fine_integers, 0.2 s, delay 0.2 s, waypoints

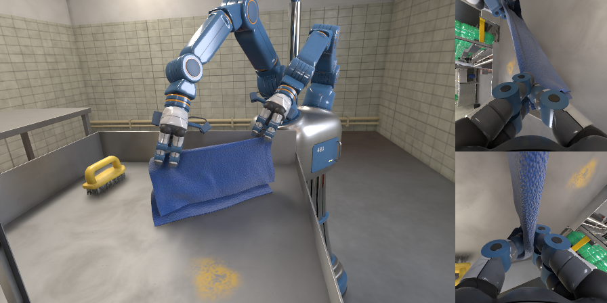R 261 -763 1069, 27 -44 -85, 86 -28 42, 0, tips 0 -13 116, 16 7 119, -17 7 119. L 323 -517 1091, 12 -76 -64, -57 47 -67, 0, tips 0 3 115, 17 -5 118, -20 -10 120. Camera 812 -989 1275, -77 56 -32, 60 80 -4
26074,-76275,106929,21580,14413,-322,0,0,-1293,11609,1628,656,11895,-1676,703,11903,32306,-51731,109109,8972,-25609,12559,0,0,343,11547,1679,-457,11802,-1969,-995,12032

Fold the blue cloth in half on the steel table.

25594,-76209,106797,21588,14425,-312,0,0,-281,10998,1522,-40,11490,-1556,147,11554,31869,-51530,109078,9011,-25584,12490,0,0,-513,10958,1514,227,11412,-1501,261,11452
